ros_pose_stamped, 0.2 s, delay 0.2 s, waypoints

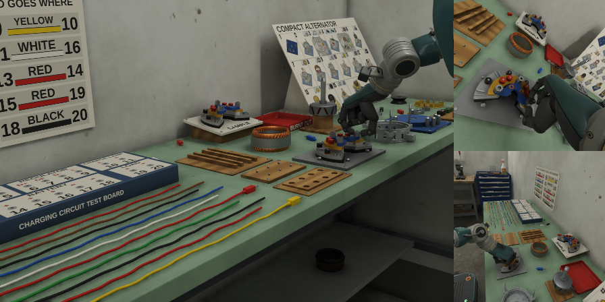R 464 -344 38, -1 0 -100, 98 -18 -1, 8, tips 14 29 107, 19 61 108, 7 44 64, -9 41 58, -22 40 52. Base. Camera -179 815 368, 66 -71 -27, -74 -67 -4
pose: {position: {x: 0.4643, y: -0.3443, z: 0.0383}, orientation: {x: -0.767, y: -0.642, z: 0.003, w: 0.001}}
gripper: {position: 0.0081}
thumb: {thumb_x: 0.0144, thumb_y: 0.0294, thumb_z: 0.1068}
index: {index_x: 0.0189, index_y: 0.0611, index_z: 0.1080}
middle: {middle_x: 0.0067, middle_y: 0.0439, middle_z: 0.0644}
ring: {ring_x: -0.0094, ring_y: 0.0409, ring_z: 0.0576}
little: {little_x: -0.0215, little_y: 0.0399, little_z: 0.0518}
base: {forward: 0.0000, left: 0.0000, turn_left: 0.000}

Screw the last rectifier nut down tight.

pose: {position: {x: 0.4654, y: -0.3435, z: 0.0383}, orientation: {x: -0.766, y: -0.642, z: 0.003, w: 0.001}}
gripper: {position: 0.0135}
thumb: {thumb_x: 0.0163, thumb_y: 0.0279, thumb_z: 0.1066}
index: {index_x: 0.0166, index_y: 0.0674, index_z: 0.1078}
middle: {middle_x: 0.0067, middle_y: 0.0439, middle_z: 0.0741}
ring: {ring_x: -0.0099, ring_y: 0.0403, ring_z: 0.0648}
little: {little_x: -0.0217, little_y: 0.0395, little_z: 0.0568}
base: {forward: 0.0000, left: 0.0000, turn_left: 0.001}
